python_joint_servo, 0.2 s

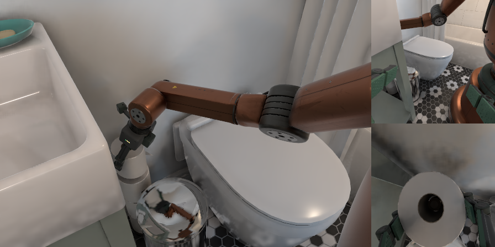R joints 29 37 6 56 -146 57 -1, 692 -528 433, 39 -10 -92, -26 -97 0, 92. L joints 30 34 -12 117 104 -90 112, 470 46 742, -33 -85 -42, -88 44 -19, 138. Torso joints 213. Camera 317 61 1194, 21 -70 -69, -97 -26 -4
right.servo_j([0.511, 0.640, 0.098, 0.971, -2.547, 0.994, -0.013])
right.gripper.move(0.092)
left.servo_j([0.525, 0.591, -0.205, 2.045, 1.815, -1.570, 1.960])
left.gripper.move(0.138)
torso.move(0.213)

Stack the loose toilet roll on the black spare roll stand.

right.servo_j([0.522, 0.623, 0.093, 0.904, -2.548, 0.937, -0.039])
right.gripper.move(0.090)
